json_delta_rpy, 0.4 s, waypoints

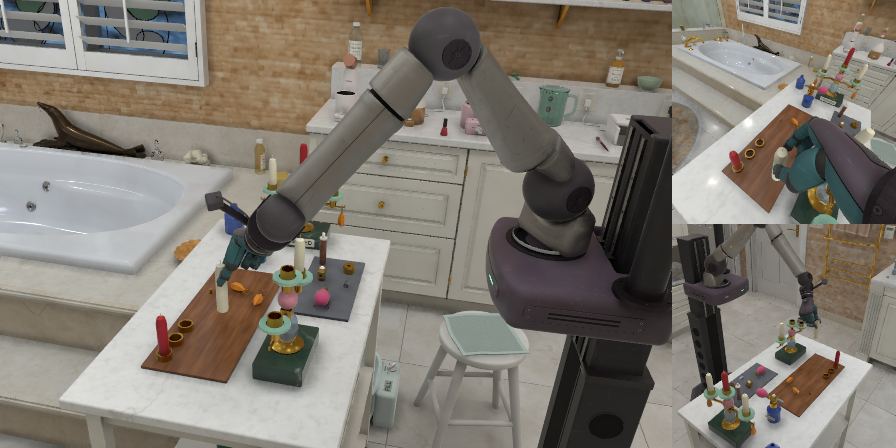R 637 90 1034, 46 10 -88, 20 -98 0, 5, tips 15 34 123, 15 63 125, 7 44 64, -10 41 57, -21 40 52. Base. Camera 311 981 1602, 12 -89 -44, -99 -15 4

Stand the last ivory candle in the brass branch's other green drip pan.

{"arm": {"position": {"x": -90.9, "y": 33.0, "z": 51.4}, "rotation": {"roll": -0.1, "pitch": 0.0, "yaw": -5.5}, "grip": 0.00, "thumb": {"thumb_x": 6.3, "thumb_y": 39.5, "thumb_z": -22.3}, "index": {"index_x": 9.0, "index_y": -41.1, "index_z": -24.1}, "middle": {"middle_x": 0.0, "middle_y": 0.8, "middle_z": -1.2}, "ring": {"ring_x": 0.2, "ring_y": 2.4, "ring_z": -1.4}, "little": {"little_x": -0.2, "little_y": 1.5, "little_z": -1.4}}, "base": {"forward": -0.7, "left": 0.5, "turn_left": 0.0}}
